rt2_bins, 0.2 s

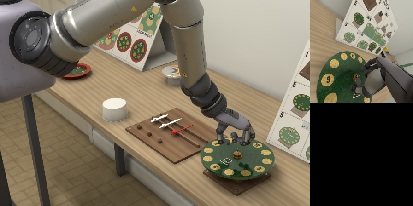R 425 -351 84, 0 0 -100, 72 -69 0, 12, tips 14 22 90, 14 57 91, 5 36 62, -8 34 55. Base. Camera -325 -1058 747, 52 72 -47, 80 -60 -4

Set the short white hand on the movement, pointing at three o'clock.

0 128 162 131 127 127 193 220 128 128 128 128 128 128 128 128 128 128 128 128 128 128 128
